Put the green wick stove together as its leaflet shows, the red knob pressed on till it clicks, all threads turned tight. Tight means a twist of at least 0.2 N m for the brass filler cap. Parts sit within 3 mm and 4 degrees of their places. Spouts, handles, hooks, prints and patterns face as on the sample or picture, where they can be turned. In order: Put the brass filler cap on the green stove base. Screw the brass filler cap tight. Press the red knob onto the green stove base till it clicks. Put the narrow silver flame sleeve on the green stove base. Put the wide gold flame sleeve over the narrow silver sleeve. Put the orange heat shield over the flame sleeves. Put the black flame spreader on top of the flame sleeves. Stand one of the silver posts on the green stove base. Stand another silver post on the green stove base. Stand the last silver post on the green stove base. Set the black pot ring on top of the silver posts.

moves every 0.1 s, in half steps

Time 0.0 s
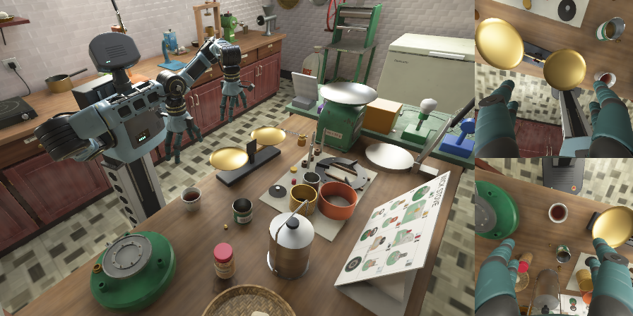C538 R450619424500600500546500589112t519434631i519566631m481566631r481434631e388578381 L490617483500600500454500411112t519566631i519434631m481434631r481566631e468576555

R497500501 L497498501
R497494501 L497494501
R497482501e502482501 L497482501e501482498
R497462501e502464501 L497462501e501464498
R497444501e502448501 L498444499e501448496
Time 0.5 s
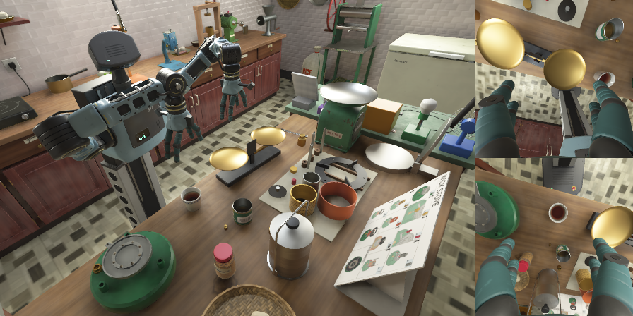C538 R450616424500600500546500589112t519434631i519566631m481566631r481434631e388576381 L491615483500600500454500411112t519566631i519434631m481434631r481566631e467574555

R496430501e501440503 L496430501e500440494
R497432501e501440503 L497432501e499440496
R498436499e502442501 L497438501e501442496
R498440499e502444501 L498442499e501442496
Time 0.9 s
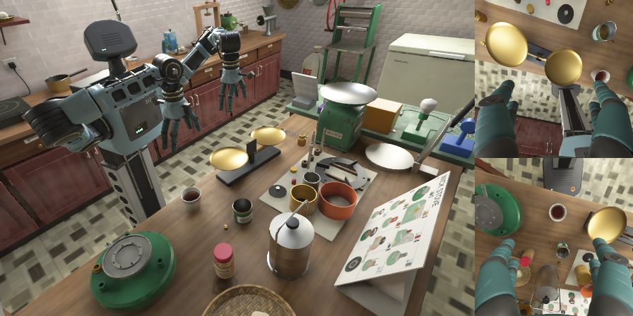C538 R450607424500600500546500589112t519434631i519566631m481566631r481434631e388567382 L490606483500600500454500411112t519566631i519434631m481434631r481566631e467564555

R498444499e503444499 L498444499e503444497
R497454501e501446496 L498452499e503444499
R497470501
hold
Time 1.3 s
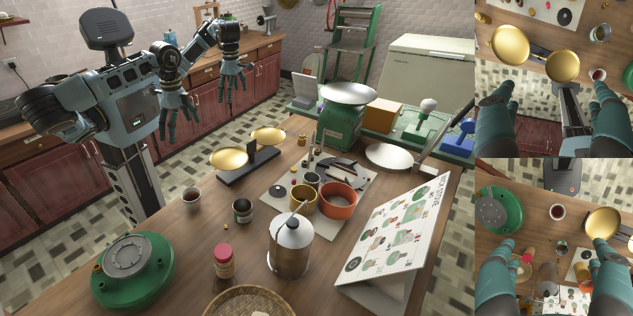C538 R450599424500600500546500589112t519434631i519566631m481566631r481434631e388558381 L490597483500600500454500411112t519566631i519434631m481434631r481566631e467556555

hold
hold
hold
hold
R497494501500502500500t500506500i500494500m500494500r500506500
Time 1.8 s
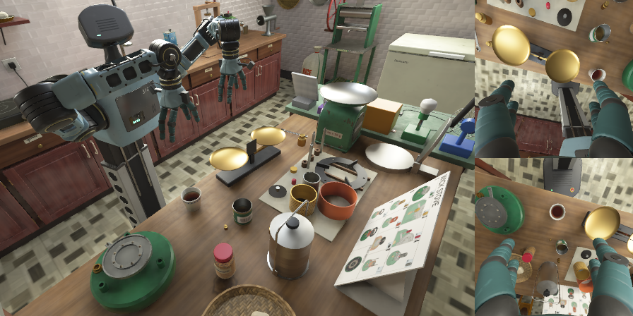C538 R450598424500600500546500589112t519434631i519566631m481566631r481434631e388558381 L491597483500600500454500411112t519566631i519434631m481434631r481566631e467555555

R502490501500506500500t500512500i500488500m500488500r500512500
R512498502500516500500t500511500i500489500m500489500r500511500
R525514502500530500500t500511499i500489499m500489499r500511499
R541540503500548500500t500511500i500489500m500489500r500511500
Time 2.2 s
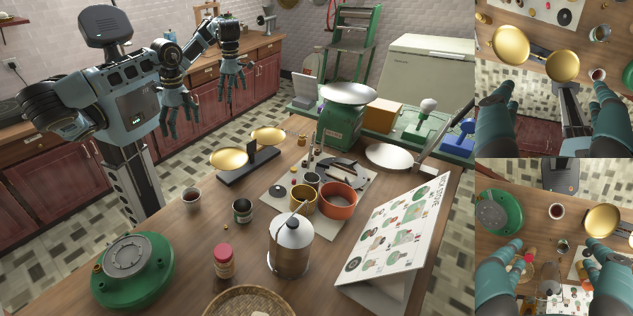C538 R451598424500600500550500586093t519446631i519555632m481555632r481445632e389557382 L490597483500600500454500411112t519566631i519434631m481434631r481566631e467555555

R554564502500564500500t500511500i500489500m500489500r500511500e536506518
R566584504499576497500t500512500i500488500m500488500r500512500
R570598504499582497500t500512500i500489500m500489500r500511500
R574606505499586497500t500512500i500489500m500489500r500511500
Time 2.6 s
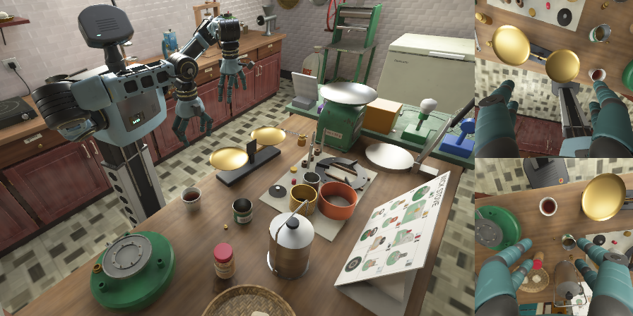C538 R461609424499600500579501561061t519462631i519540631m481540631r481460631e395559385 L491597483500600500454500411112t519566631i519434631m481434631r481566631e467555555

R574614505501588498500t500505500i500489500m500489500r500511500e562530528
R576620505501590498500t500505500i500495500m500495500r500505500e565534533
R577624503499590497500i500495500m500495500r500505500e568540538
R577628503499590497500t500508499i500490498m500490498r500510498e569550541
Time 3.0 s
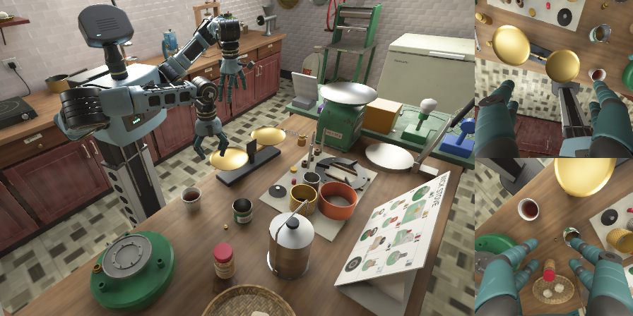C538 R473627425499600500598501518045t519470631i519531631m481531631r481469631e406563390 L491597483500600500454500411112t519566631i519434631m481434631r481566631e467555555

R574632505499586497500t500501500i500498500m500498500r500502500e570562543
R566630504499578496500e564564542
R556620503499566496500e555564539
R537596501499546496500i500501500m500501500r500499500e541552530
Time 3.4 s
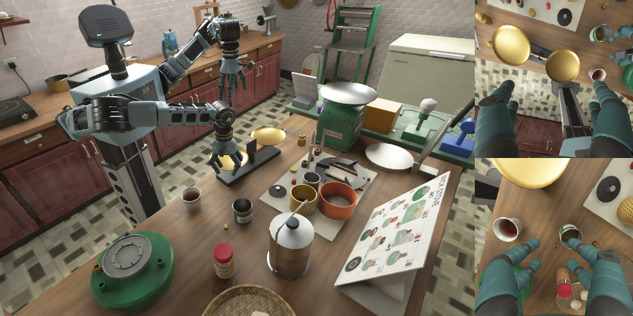C538 R484647426499600500597501475041t519472631i519529631m481529631r481471631e416573397 L491597483500600500454500411112t519566631i519434631m481434631r481566631e467555555

R521570500499528497500
R508540501
R502520501501506498500
hold
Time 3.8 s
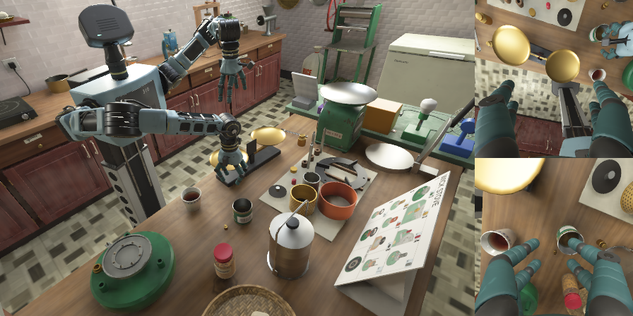C538 R487656426499600500593500464041t519471631i519529631m481529631r481471631e419577399 L491597483500600500454500411112t519566631i519434631m481434631r481566631e467555555

hold
hold
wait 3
R494498500
hold
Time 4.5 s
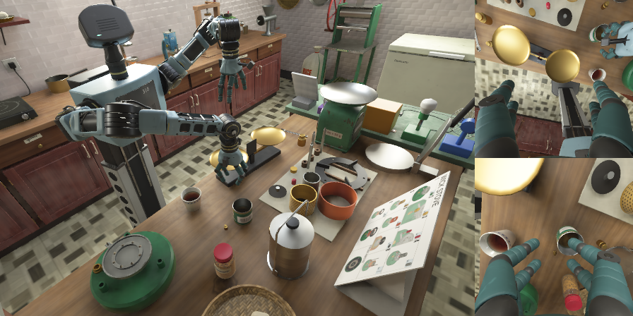C538 R487656426500600500593500464041t519471631i519529631m481529631r481471631e419577399 L491597483500600500454500411112t519566631i519434631m481434631r481566631e467555555

hold
hold
R496498499
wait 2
B501502500
B506509502
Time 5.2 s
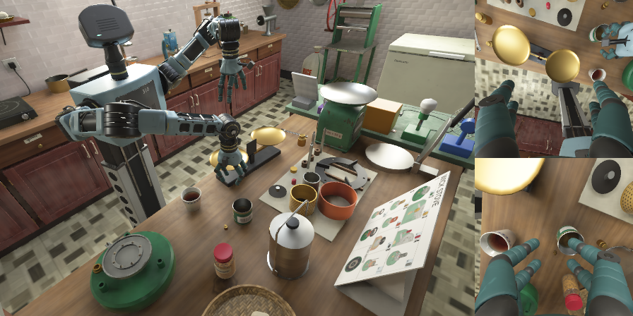C538 R487656426500600500593500464041t519471631i519529631m481529631r481471631e419577399 L491597483500600500454500411112t519566631i519434631m481434631r481566631e468555555

B512519503
B518529505
B524538506
B529546508
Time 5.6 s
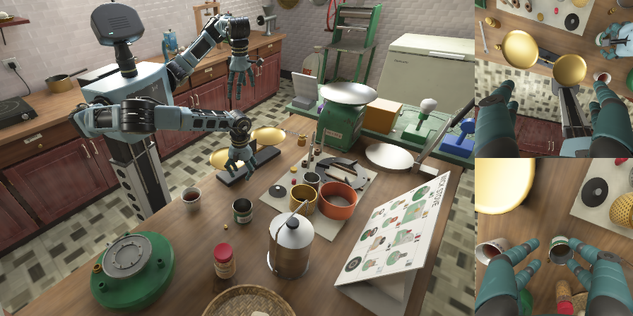C538 R496656432500600500594500465041t519471631i519529631m481529631r481471631e432578407 L499597489500600501455501411112t519566631i519434631m481434631r481566631e478555563

B532552509
B533555509
B534556509
B535556509
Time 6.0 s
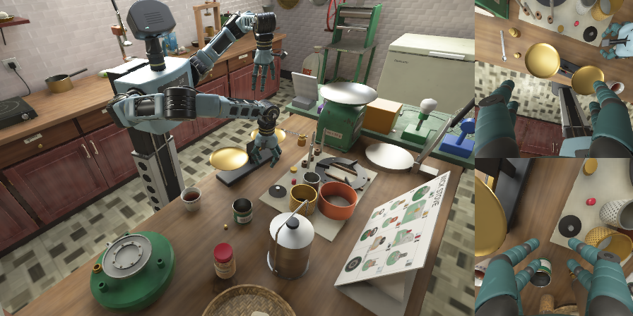C538 R524656451500600500594500467041t519471631i519529631m481529631r481471631e456577422 L525597509500600500457500409112t519566631i519434631m481434631r481566631e499555580

B534555509
B531551509
B527545508
B523537507
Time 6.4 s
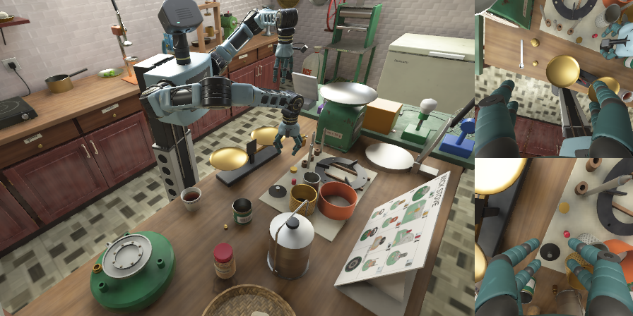C538 R547656469500600500595500470041t519471631i519529631m481529631r481471631e480577437 L547597527499600500460500408112t519566631i519434631m481434631r481566631e519555597

B518529505
B512519503
B506509501
hold
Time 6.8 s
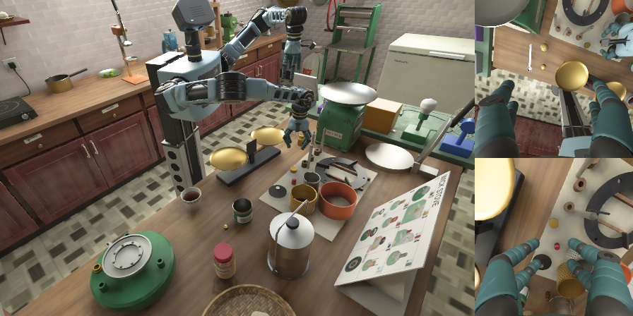C538 R556656476500600500596500471041t519471631i519529631m481529631r481471631e489577443 L555597534500600500461500408112t519566631i519434631m481434631r481566631e527555603

hold
hold
hold
hold
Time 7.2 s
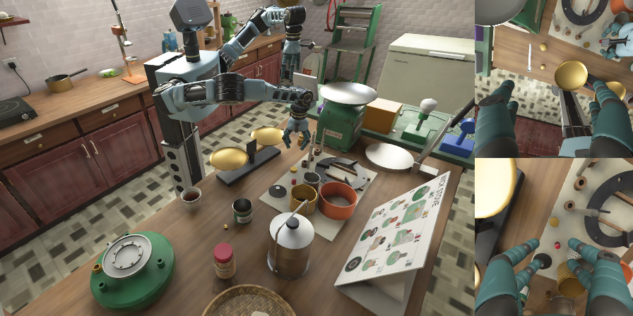C538 R555656475500600500596500471041t519471631i519529631m481529631r481471631e490577444 L555597533500600500461500408112t519566631i519434631m481434631r481566631e527555603

hold
R498502499 L496498499
R496524499
R496556499
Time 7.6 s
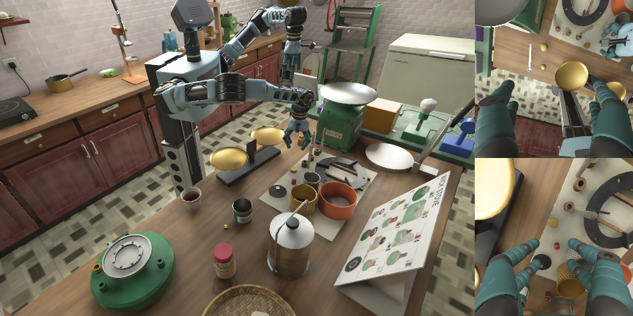C538 R556656476500600500596500471041t519471631i519529631m481529631r481471631e490578444 L555597533500600500461500408112t519566631i519434631m481434631r481566631e527555603

R500600500
R502630501e523572520
R502640501e522586522
R500630500e517590518
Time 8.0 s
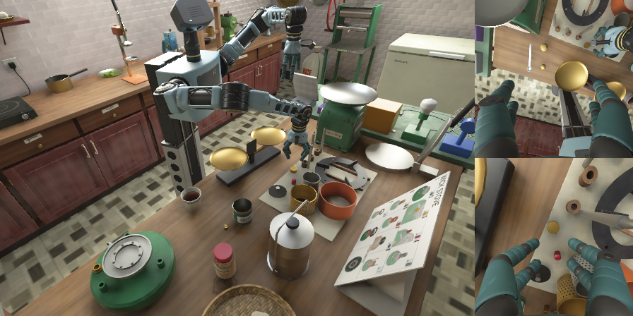C538 R556674476499600500596501471041t519471631i519529631m481529631r481471631e493587446 L555597533500600500461500408112t519566631i519434631m481434631r481566631e527555603

R497602501e510580514
R496574501
R496542499
hold
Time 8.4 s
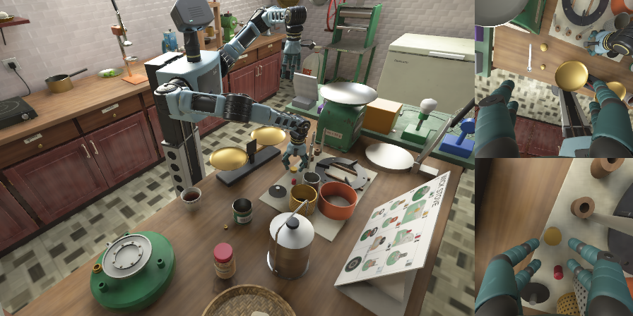C538 R556687476499600500596501471041t519471631i519529631m481529631r481471631e494597448 L555597533500600500461500408112t519566631i519434631m481434631r481566631e527555603

R498508499
hold
R498500499500502500500
hold
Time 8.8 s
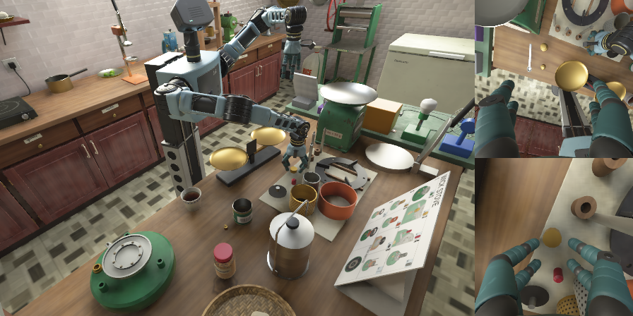C538 R557689476500600500596500471041t519471631i519529631m481529631r481471631e494598448 L555597533500600500461500408112t519566631i519434631m481434631r481566631e527555603

hold
R496504501
R494510500
R492522499
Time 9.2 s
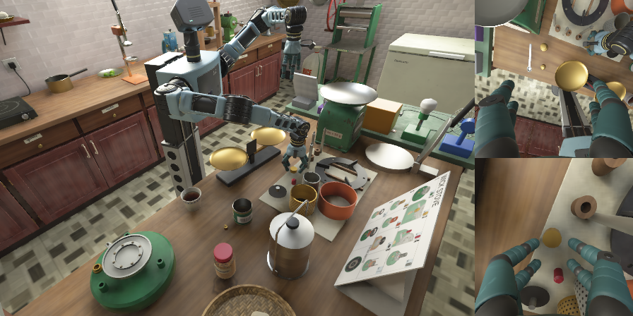C538 R556689476500600500595500470041t519471631i519529631m481529631r481471631e494599448 L555597533500600500461500408112t519566631i519434631m481434631r481566631e527555603

R492528498
R494528498
R496524499t500505500i500494500m500494500r500506500
R496516499i500490500m500490500r500510500
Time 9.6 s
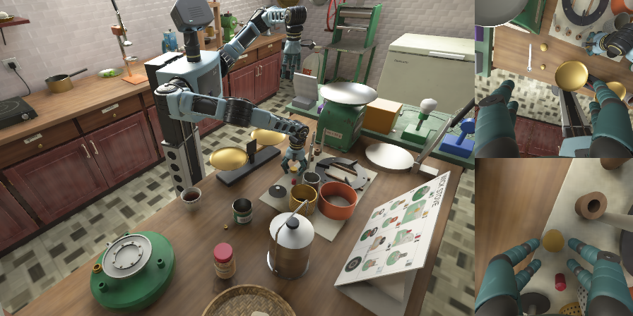C538 R556694476499600500595500470039t519472631i519528631m481528631r481472631e494602449 L555597533500600500461500408112t519566631i519434631m481434631r481566631e527555603

R496510499t500505500i500495500m500495500r500505500
Rt500505500i500495500m500495500r500505500
Rt500501500i500498500m500498500r500502500
R498500499t500506498i500489497m500490497r500510497
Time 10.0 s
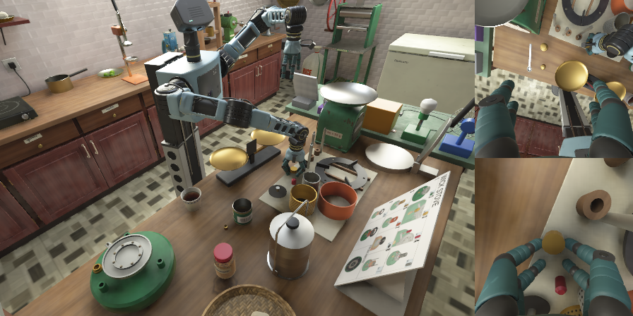C538 R556695476500600500595500470029t519477631i519522632m481520631r481480631e494602449 L555597533500600500461500408112t519566631i519434631m481434631r481566631e527555603

R498500499500498500500t500511496i500480493m500483494r500517494
Rt500515494i500476490m500479491r500521491
Rm500486493r500514493
Rt500516495i500475490m500491496r500509496
